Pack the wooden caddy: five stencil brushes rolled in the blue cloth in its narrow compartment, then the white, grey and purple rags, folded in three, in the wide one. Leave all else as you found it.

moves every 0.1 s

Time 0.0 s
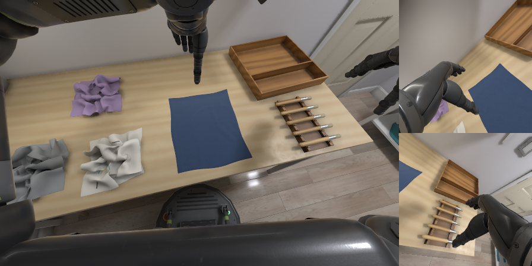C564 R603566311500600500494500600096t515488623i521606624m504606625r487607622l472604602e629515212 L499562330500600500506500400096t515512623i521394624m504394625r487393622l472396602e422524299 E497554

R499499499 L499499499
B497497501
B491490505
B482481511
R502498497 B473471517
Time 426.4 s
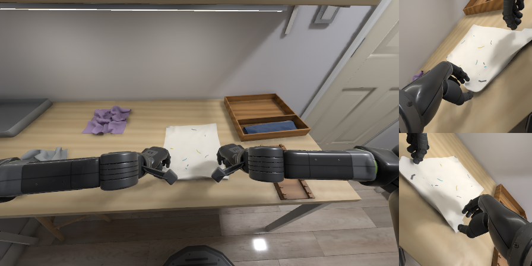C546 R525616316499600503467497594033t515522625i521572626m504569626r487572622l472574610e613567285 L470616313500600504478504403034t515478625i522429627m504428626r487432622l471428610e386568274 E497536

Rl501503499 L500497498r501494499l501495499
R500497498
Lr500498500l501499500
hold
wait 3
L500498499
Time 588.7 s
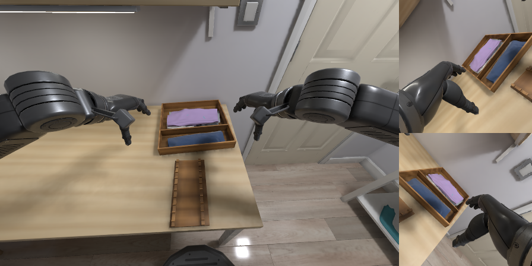C546 R539576333498598521464480591096t515488623i521606624m504606626r488607621l472604602e623549275 L454576328499598521475520405096t515512623i521396625m504394626r487393622l472399604e379560268 E497536

hold
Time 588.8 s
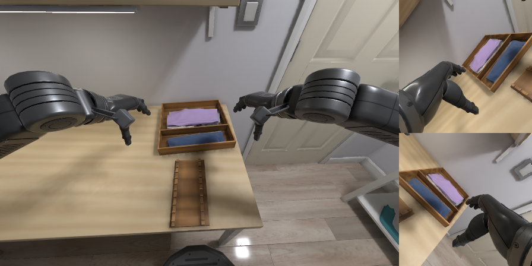C546 R539576333498598521464480591096t515488623i521606624m504606626r488607621l472604602e623549275 L454576328499598521475520405096t515512623i521396625m504394626r487393622l472399604e379560268 E497536

hold
hold
hold
hold
hold
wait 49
done
